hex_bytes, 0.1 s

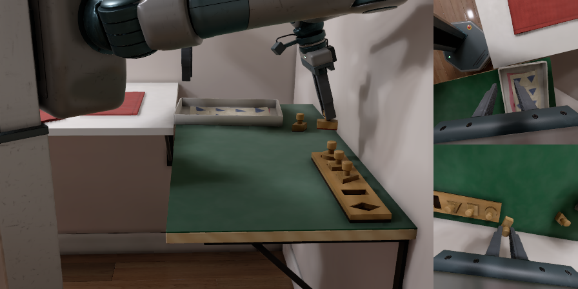R 280 352 1242, 30 95 3, -8 0 100, 20. L -85 319 1518, 0 100 0, 4 0 100, 48. Base. Camera 466, 0 33 94, 100 -1 0

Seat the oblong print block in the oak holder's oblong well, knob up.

81B6DA7F87E280A7A2FFF800800800800800800A04800800800
